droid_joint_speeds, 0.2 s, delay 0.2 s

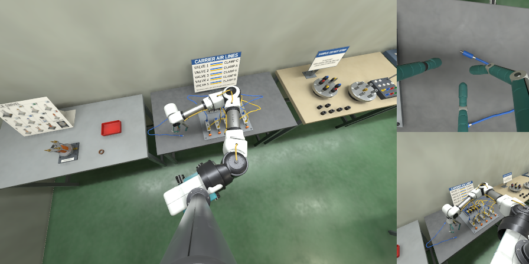R joints 86 37 -104 120 80 -80 33, 466 -93 119, -3 -5 -100, 62 78 -6, 44, tips 0 -47 199, 17 10 199, -17 10 199. Torso joints 500. Base. Head -28 69. Camera 26 -34 1139, 32 -16 -93, -46 -89 0

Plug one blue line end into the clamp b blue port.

[-0.16, -0.11, -0.15, -0.19, -0.19, 0.18, -0.05, 0.74, 0.000, 0.000, 0.000, 0.000, 0.000, 0.000, 0.000, 0.000, 0.000, -0.008, 0.000, 0.000, 0.00, 0.00, 0.00]
